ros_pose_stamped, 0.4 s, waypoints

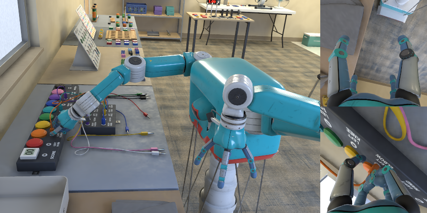R 713 -131 839, 65 -30 -70, 34 94 -9, 35, tips 0 -33 127, -12 0 96, 0 16 124, 18 0 75. L 234 458 1025, 0 0 -100, -50 -87 0, 126, tips 0 73 123, 73 0 123, 0 -73 123, -73 0 123. Base. Camera 577 1105 1506, -22 -89 -41, -98 21 6
right_pose: {position: {x: 0.7134, y: -0.1306, z: 0.8391}, orientation: {x: 0.140, y: 0.911, z: -0.109, w: 0.373}}
right_gripper: {position: 0.0353}
right_thumb: {thumb_x: 0.0000, thumb_y: -0.0325, thumb_z: 0.1269}
right_index: {index_x: -0.0116, index_y: 0.0000, index_z: 0.0959}
right_middle: {middle_x: 0.0000, middle_y: 0.0162, middle_z: 0.1241}
right_ring: {ring_x: 0.0176, ring_y: 0.0000, ring_z: 0.0754}
left_pose: {position: {x: 0.2341, y: 0.4585, z: 1.0253}, orientation: {x: 0.966, y: -0.260, z: -0.001, w: 0.001}}
left_gripper: {position: 0.1261}
left_thumb: {thumb_x: 0.0000, thumb_y: 0.0727, thumb_z: 0.1231}
left_index: {index_x: 0.0728, index_y: 0.0000, index_z: 0.1231}
left_middle: {middle_x: 0.0000, middle_y: -0.0728, middle_z: 0.1231}
left_ring: {ring_x: -0.0728, ring_y: 0.0000, ring_z: 0.1231}
base: {forward: 0.0000, left: 0.0000, turn_left: 0.000}

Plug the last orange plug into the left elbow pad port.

right_pose: {position: {x: 0.7144, y: -0.1324, z: 0.8379}, orientation: {x: 0.138, y: 0.910, z: -0.116, w: 0.373}}
right_gripper: {position: 0.0184}
right_thumb: {thumb_x: 0.0000, thumb_y: -0.0342, thumb_z: 0.1278}
right_index: {index_x: -0.0179, index_y: 0.0000, index_z: 0.0840}
right_middle: {middle_x: 0.0000, middle_y: 0.0077, middle_z: 0.1211}
right_ring: {ring_x: 0.0173, ring_y: 0.0000, ring_z: 0.0798}
left_pose: {position: {x: 0.2335, y: 0.4578, z: 1.0255}, orientation: {x: 0.967, y: -0.255, z: -0.001, w: -0.001}}
base: {forward: -0.0007, left: 0.0000, turn_left: 0.000}
